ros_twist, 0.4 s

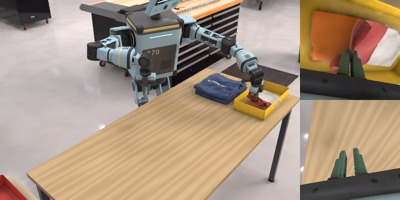R 451 -261 246, -1 0 -100, 52 86 -1, 16. L 571 489 77, -10 26 -96, -39 88 28, 5. Base. Camera 1933 -871 1138, -79 34 -51, 41 91 -2

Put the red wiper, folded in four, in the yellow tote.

right_twist: {linear: {x: 0.000, y: 0.000, z: 0.000}, angular: {x: 0.00, y: 0.00, z: 0.00}}
right_gripper: {position: 0.016}
left_twist: {linear: {x: 0.026, y: -0.061, z: -0.045}, angular: {x: -0.23, y: -0.08, z: 0.00}}
left_gripper: {position: 0.007}
cmd_vel: {linear: {x: 0.000, y: 0.000}, angular: {z: 0.000}}
